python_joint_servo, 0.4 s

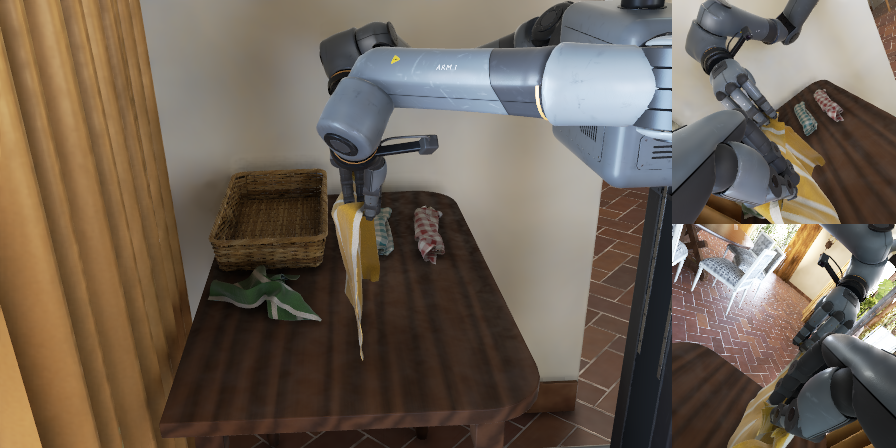R joints 44 51 -32 120 98 -71 -27, 472 -15 277, -3 20 -98, -2 98 20, 0, tips 16 40 123, 24 54 125, 6 56 125, -13 48 121. L joints 73 87 -69 115 142 -57 -61, 475 151 275, -4 -20 -98, 3 98 -20, 0, tips 15 -42 125, 24 -50 125, 6 -53 126, -13 -48 121. Torso joints 658. Base. Camera 538 1063 648, -1 -92 -40, -100 3 -4
right.servo_j([0.775, 0.884, -0.566, 2.089, 1.715, -1.233, -0.470])
right.gripper.move(0.000)
right.move_thumb(0.016, 0.040, 0.123)
right.move_index(0.024, 0.054, 0.125)
right.move_middle(0.006, 0.056, 0.125)
right.move_ring(-0.013, 0.048, 0.121)
left.servo_j([1.279, 1.510, -1.201, 2.016, 2.471, -0.989, -1.058])
left.gripper.move(0.000)
left.move_thumb(0.015, -0.042, 0.125)
left.move_index(0.024, -0.050, 0.125)
left.move_middle(0.006, -0.053, 0.126)
left.move_ring(-0.013, -0.048, 0.121)
torso.move(0.658)
base.move(0.000, 0.000, 0.000)

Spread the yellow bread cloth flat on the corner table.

right.servo_j([0.871, 0.833, -0.569, 1.814, 1.862, -1.405, -0.565])
right.move_thumb(0.019, 0.060, 0.115)
right.move_index(0.023, 0.041, 0.120)
right.move_middle(0.006, 0.048, 0.122)
right.move_ring(-0.013, 0.049, 0.121)
left.servo_j([1.362, 1.252, -1.256, 1.743, 2.453, -1.144, -0.962])
left.move_thumb(0.020, -0.066, 0.115)
left.move_index(0.023, -0.037, 0.119)
left.move_middle(0.006, -0.044, 0.121)
left.move_ring(-0.012, -0.048, 0.121)
